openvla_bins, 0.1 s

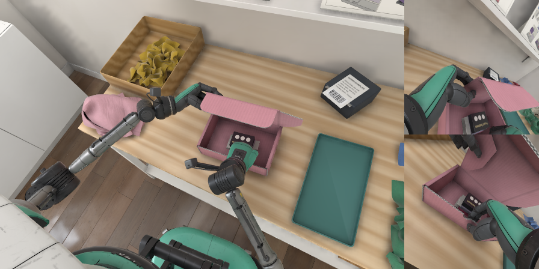R 113 87 757, 19 41 89, 34 -88 33, 0, tips 16 43 121, 23 55 123, 7 54 123, -10 43 56, -22 42 51. L 52 -94 741, 93 37 1, -34 87 -36, 2, tips 14 -41 121, 21 -56 124, 5 -61 124, -10 -43 56, -22 -41 52. Base. Camera 776, -19 -44 -88

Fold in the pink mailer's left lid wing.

128 128 128 128 128 128 0 128 128 128 128 128 128 128 128 128 128 128 128 128 128 128 127 128 128 128 128 128 0 128 128 128 128 128 128 128 128 128 128 128 128 128 127 127 128 128 128
